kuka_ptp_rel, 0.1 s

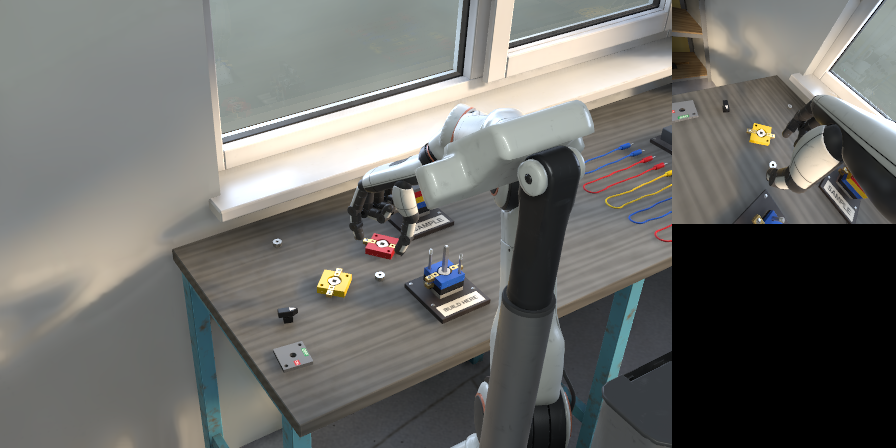R joints 27 16 102 27 65 -93, 605 -111 117, -9 16 -98, 88 48 0, 45, tips 21 21 177, 21 112 178, 9 62 105, -14 57 94, -31 56 85. Torso joints 348. Base. Camera -514 641 1128, 70 -41 -59, -50 -86 0

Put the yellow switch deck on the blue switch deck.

PTP_REL {A1 -1.56, A2 3.17, A3 -2.47, A4 -0.01, A5 1.36, A6 -2.78}
GRIP(45.0)
